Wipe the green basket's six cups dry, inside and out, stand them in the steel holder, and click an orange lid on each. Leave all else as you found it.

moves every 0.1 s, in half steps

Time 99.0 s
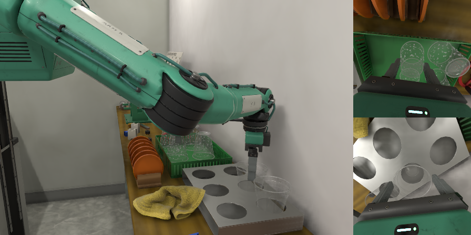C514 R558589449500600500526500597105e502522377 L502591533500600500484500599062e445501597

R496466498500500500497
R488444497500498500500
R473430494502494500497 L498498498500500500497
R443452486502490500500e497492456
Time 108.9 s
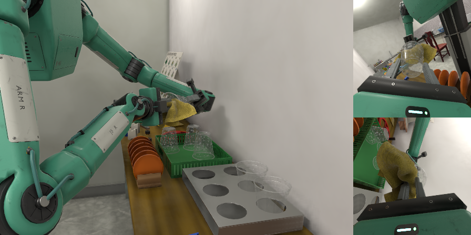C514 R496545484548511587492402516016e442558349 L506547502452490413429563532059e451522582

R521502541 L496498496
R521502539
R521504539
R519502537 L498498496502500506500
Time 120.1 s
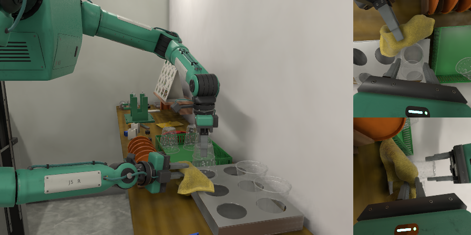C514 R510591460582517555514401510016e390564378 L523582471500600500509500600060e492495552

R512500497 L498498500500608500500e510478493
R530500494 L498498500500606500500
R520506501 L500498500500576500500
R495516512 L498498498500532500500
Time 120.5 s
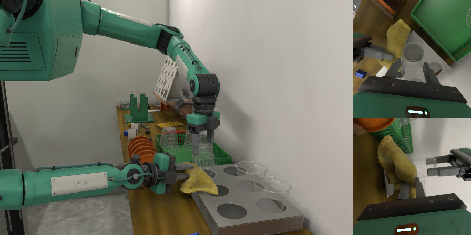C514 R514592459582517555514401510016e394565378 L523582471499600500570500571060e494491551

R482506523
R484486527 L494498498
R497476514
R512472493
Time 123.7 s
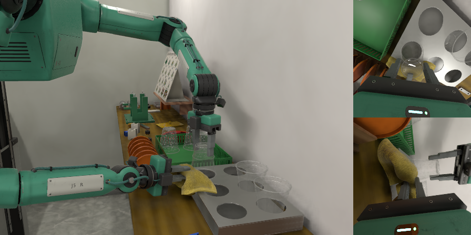C514 R511594461582517555514401510016e390565380 L524582471500600500558500419060e497483548

R497474514
R511472489
R513480483e522504470
hold
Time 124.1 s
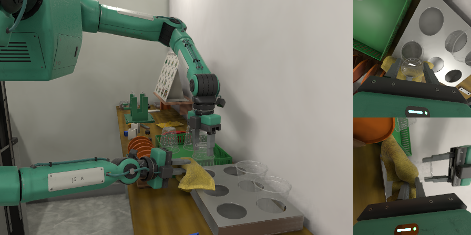C514 R512589461582517555514401510016e392565378 L524582471500600500558500419059e497483548

hold
R498498500
hold
hold
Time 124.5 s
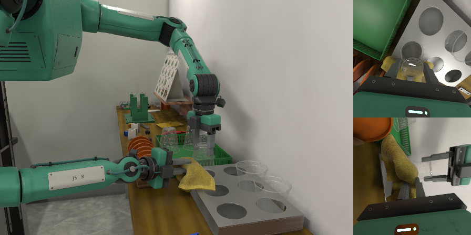C514 R512588461582517555514401510016e392565377 L523582471500600500558500419059e497483548

hold
R500500500
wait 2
R493486492498496504500
R485472483494492506500
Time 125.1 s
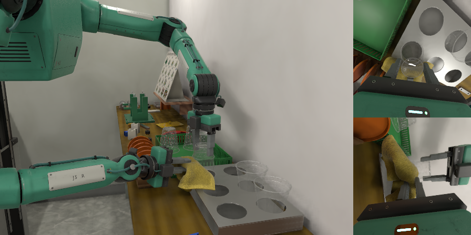C514 R511588460581518556515402511016e393565374 L523582471500600500558500419059e497483548

R474456472489484509500
R467448466483478511500 L498496498
R472458468477476514500e620458351 L498486498
R480472477475476514500e630452378 L498476500
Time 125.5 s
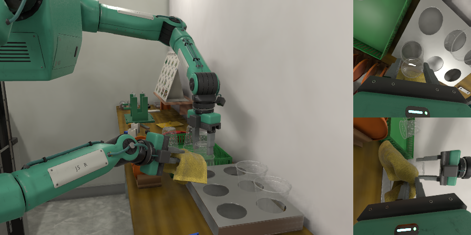C514 R505577453568534564521406528016e410559346 L523580471500600500558500419059e497482548

R487482483473476514500e626452411 L498472502
R491488487471476512500e617452433 L498472502500494500500
R493490488471478510500e613450450 L498480502500456500500
R493490486471478510500e604450462 L498492502500416500500
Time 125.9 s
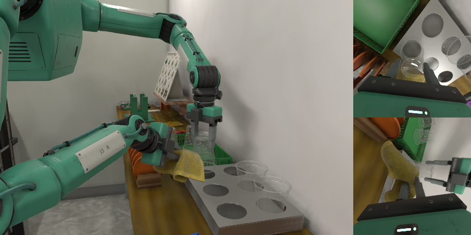C514 R503575450554553566522416550015e434549330 L523575471500600500576500435059e497480550

R493490486471478512500 L496500500500400500500
R493488486471478512500 L498500500500396500500e496514504
R493490486471476512500 L498498502500396500500
R491490487471476512500 L498496502498404500500e496512504
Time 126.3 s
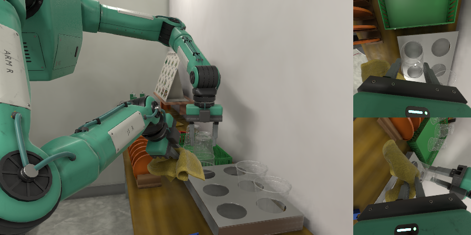C514 R502574446539569561520429567015e452539325 L524575471500600501600500498059e496483551

R493494486471478510500 L496490500498440502500
R493498486471480510500 L496480500496478506500
R493504486469480510500 L494468504493492511500
R493512488469480510500 L491458511489494513500
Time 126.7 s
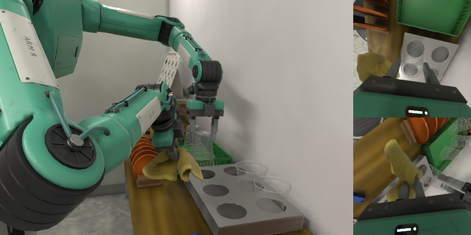C514 R501574442523585547512450586015e465533327 L523570471494600496596507527059e495482553

R493520490469480510500 L487462519487494515500
R493526490469480510500 L486470525485492519500
R493534492469482510490 L484478529485492519500
R493540492469482508500 L482482533485492519500
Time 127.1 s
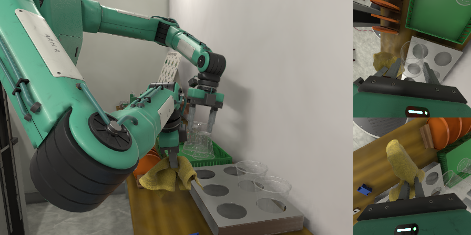C514 R500581440510595529502471596013e474531333 L520564477481597484592523531059e490482562

R495544492467482508493 L482484533485492519500
R495548492467482508493 L482486533485492519500
R494554494468482506493 L482486533485490519500e473506536
R495560492470484506500 L484484533485490519500
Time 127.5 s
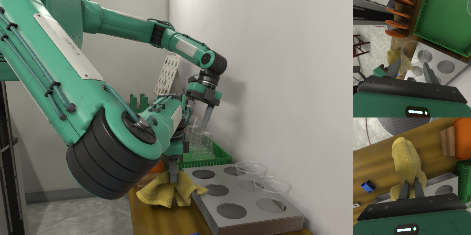C514 R499593439501600507490493599013e480533343 L517561485469591472585540534059e483484572

R498562494480490503500 L484484533485492519500
R498562498 L482486533485492521500
R496550498498498500500e497510512 L482484531485492521500
R498530498498498498532 L484482531485492519500
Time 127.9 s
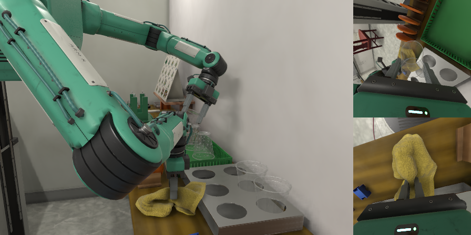C514 R499604438499600501487499599013e480536348 L514558491459582461577555533059e477487579

R500514498 L484484531485492519500
L486484531485492519500
L486484531485490519500
R498496498 L486484529485490519500
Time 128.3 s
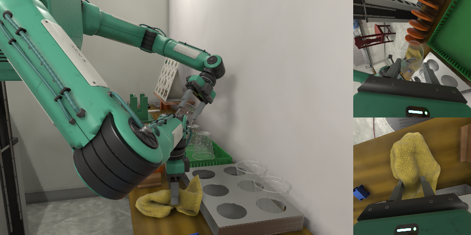C514 R499606438500600500486500599045e480537349 L511555498451570449565569531059e470489584

R498480498 L486486525485492519500
R498460500502502500500 L487486521485492519500e487508509
R497438508508506497500 L487486517485492519500
R493424515516512495500 L489488513485492519500
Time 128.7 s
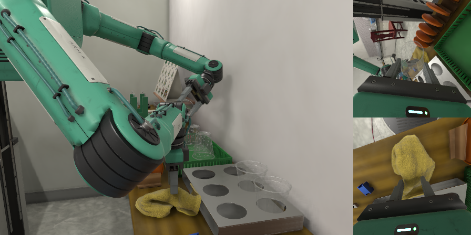C514 R499596440502600504489496599045e481535347 L508552504444554437551582525059e466491587

R492432523524516492500 L489490509485492519500
R492450527529518490500 L490490507485492519500
R492456529531520490500 L492492503485490519500
R492456527531520490500 L492490501485490519500
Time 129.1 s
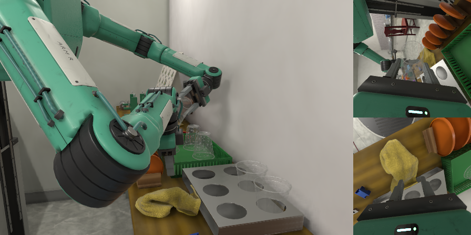C514 R497586445510597522501478597045e477535342 L507550505442540428538590519059e463495588

R492458527529520490500e476506480 L494492496485492521500
R490458527529518490503 L494494494485492519500
R492456527531518490500 L495496492485492519500
R492456527531516490505 L495496490485492519500e489540491
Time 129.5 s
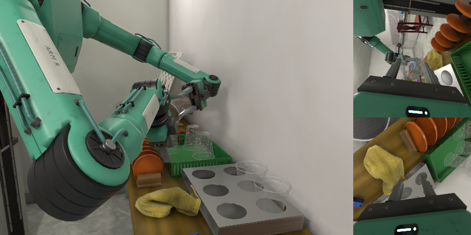C514 R496575452523587544513453587053e470538338 L506549505443520421521597509059e462500588

R492456529533514488500 L495494488485490519500e483548491
R490456529533512488508 L495494492485490519500e481548489
R490458527533510488500 L495494492485492519500e483546487
R492460525535508487510 L495496492485492519500e483546487
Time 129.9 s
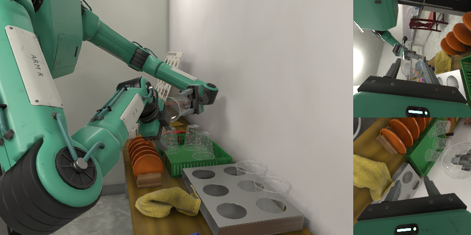C514 R494566459535571561515431571070e462542336 L506548503447503415506600499059e457510586

R492460525535506485500 L497496492485492517500e481544487
R490460525533504484512 L497494492487492515500e483540485
R488460527535502483500 L498496494491494511500e487532487
R488460525535500485511 L498498496495496508500
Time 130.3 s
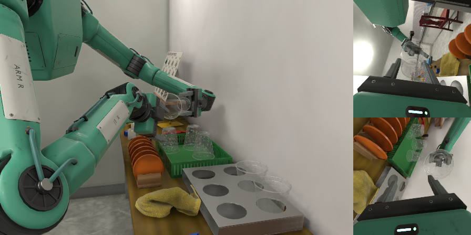C514 R492558464543551575509415553083e451546334 L506548502451491413497600491059e453518584

R490462523533500486500
R490462523533500484511
R490462523535500483500
R489462521533500486505
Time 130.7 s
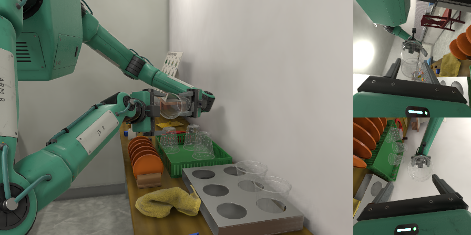C514 R490549470547522585497404526110e439552336 L506548502452489413495599490059e453519583

R491472515523500488500
R493482509516500493500
R496490504
R498496500504500498500
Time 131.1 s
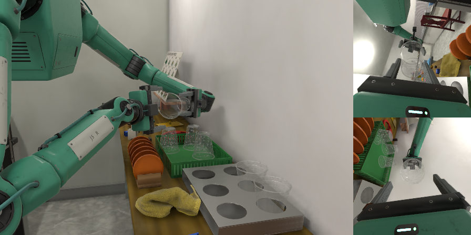C514 R489545472548511587492402517110e431555339 L506548502452489413495599490059e453519583

hold
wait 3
R498498498
R496498498
hold
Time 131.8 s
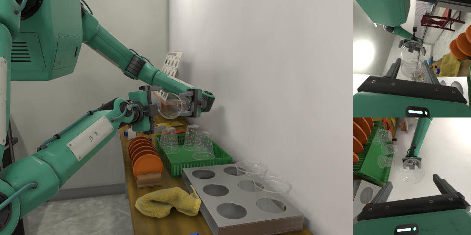C514 R489545472548510587492402516110e431555339 L506548502452489413495599490059e453519583

hold
hold
R505498512
R512500527498500502500
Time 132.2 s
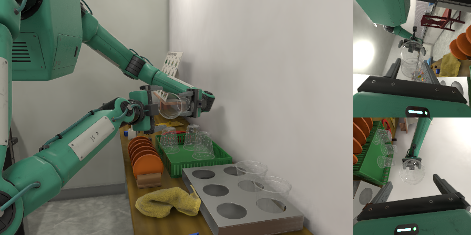C514 R490545474548510587492402516110e431556341 L506548502452489413495599490059e453519583

R519502543e543512539
R524502552500498500497
R523504546
R516502533
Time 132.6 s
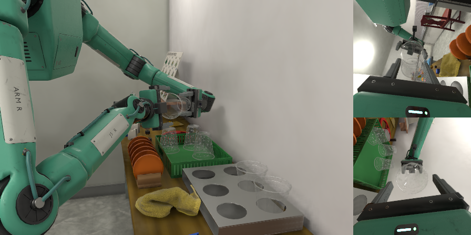C514 R495546484547511587492402516107e440559350 L506548502452489413495599490059e453519583

R507502520500500500497
R505500512
hold
hold
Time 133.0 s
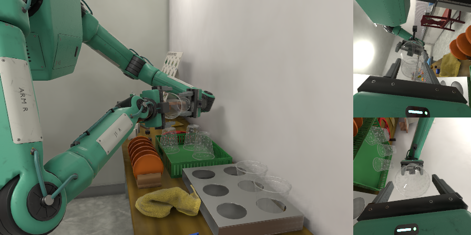C514 R497547487547511587492402517104e441560354 L506548502452489413495599490059e453519583

R498498498500500500497
R498498498500500500496
R496498498500500500497
hold
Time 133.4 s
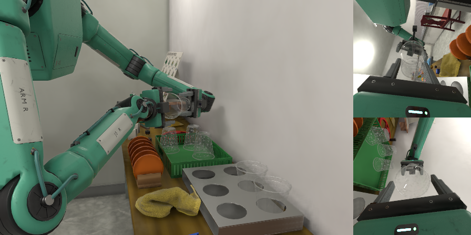C514 R497547487547511587492402517098e442560354 L506548502452489413495599490059e453519583

R498498498500500500497
hold
R498498498500500500497
R498498498
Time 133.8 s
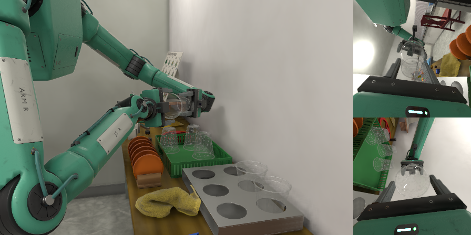C514 R497547487547511587493402517092e442560354 L506548502452489413495599490059e453519583

R498498498500500500497
hold
R498498498500500500497
hold
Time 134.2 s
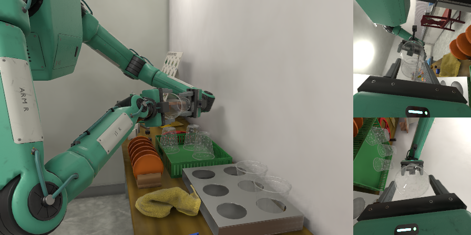C514 R497547487547512587493402517087e442560354 L506548502452489413495599490059e453519583

hold
hold
L498498498500500500519
hold
hold
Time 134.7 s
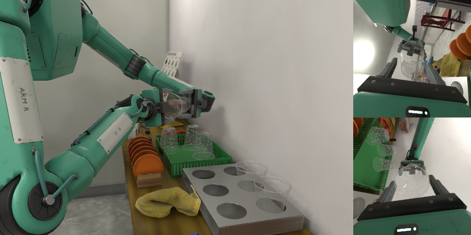C514 R497547487547512587493402517087e442560354 L506548502452489413495599490078e453519583

hold
L502500506502500500500e500510494
L509502519504500498500e495514492
R493498488 L516504525512496497500e496504500
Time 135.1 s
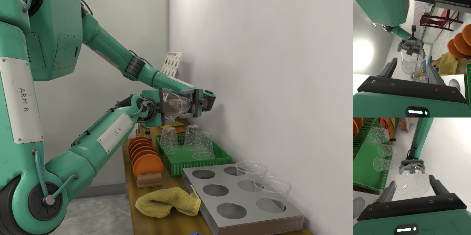C514 R497546487547512587493402517088e442560354 L507548505452492413496600493078e452521583

R486496473 L518508523524492496500
R494496466492502503500 L515510517532490494500
R516496471480504507500 L511510513534490494500
R539502481471504512500 L513510513536490493500
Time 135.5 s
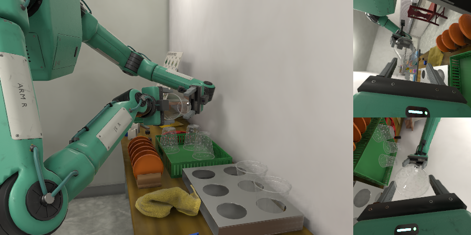C514 R497546481548519585496403524088e445557349 L510550509458511410499599513078e450516587

R550504492465504515500e609460506 L515510513536490493500
R552504498465504515500e608458518 L513512513534490494500
R552504498465504515500 L511510515534490494500
R550504496465504515500 L511508515536490493500
